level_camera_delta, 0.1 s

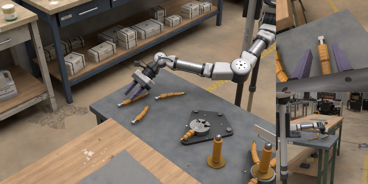R -98 970 1339, -70 57 -43, -53 0 85, 42. Base. Camera 1875, -3 58 81, 100 6 0

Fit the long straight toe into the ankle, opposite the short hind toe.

R491513494500499500500 B500500500
